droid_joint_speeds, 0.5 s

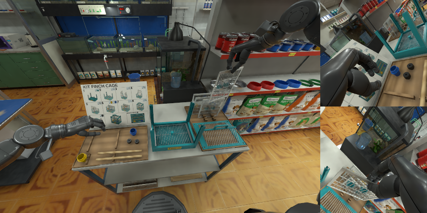R joints 129 64 -108 87 101 -71 7, 511 -371 420, 2 0 -100, 96 28 2, 0, tips 15 40 124, 24 52 126, 7 54 125, -10 42 56, -22 42 51. L joints 2 76 -14 113 124 -34 -60, 405 265 173, 27 -39 -88, -50 72 -47, 16, tips 15 -31 125, 24 -62 125, 6 -62 125, -10 -40 66, -21 -39 60. Torso joints 381. Base. Head -5 43. Camera 74 -7 629, 73 -6 -68, -9 -100 0

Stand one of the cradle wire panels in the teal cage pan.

[-0.14, 0.01, 0.19, 0.00, 0.39, -0.07, -0.68, 1.00, 0.000, 0.000, 0.000, 0.000, 0.000, 0.000, 0.000, 0.000, 0.000, 0.000, 0.000, 0.000, 0.000, 0.000, 0.000, 0.00, 0.00, 0.00, 0.00, 0.00, 0.00, 0.00, 0.83, 0.000, 0.000, 0.000, 0.000, 0.000, 0.000, 0.000, 0.000, 0.000, 0.000, 0.000, 0.000, 0.000, 0.000, 0.000, 0.000, 0.000, 0.000, 0.000, 0.00, 0.00]
